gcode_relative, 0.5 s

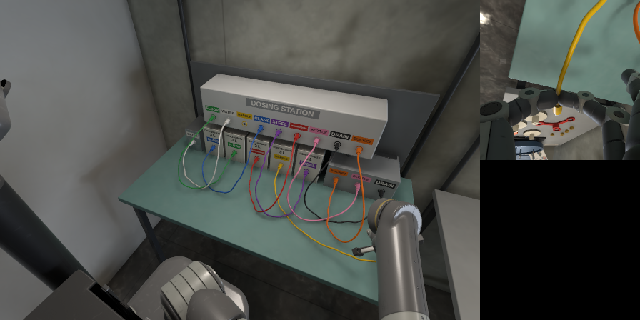R 459 -412 940, 31 -29 -91, 85 51 13, 0, tips 0 -14 159, 30 94 176, 0 6 161, -30 95 177. Base. Camera -73 -213 1648, 65 40 -65, 50 -86 -2

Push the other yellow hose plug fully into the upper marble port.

G91 G1 X-22.9 Y79.3 Z78.2 A-0.6 B-6.4 C9.7 S0.0
M100 (thumb) 0.0 6.4 -6.1
M100 (middle) 0.0 -8.9 -11.1
M100 (ring) 0.0 0.1 -1.1
